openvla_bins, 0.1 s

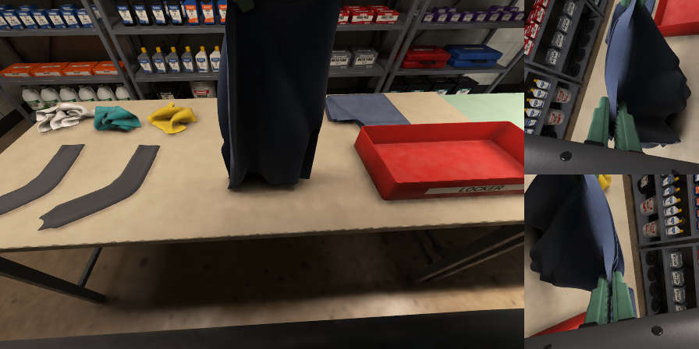R 108 -291 305, -30 2 95, -12 -99 -2, 5. L -27 -272 310, 40 -6 92, 12 99 1, 8. Base. Head -3 49. Camera 1338, 0 -66 -75

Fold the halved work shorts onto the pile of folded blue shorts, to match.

123 123 122 128 130 126 0 124 124 123 127 130 126 11 128 128 128 128 128
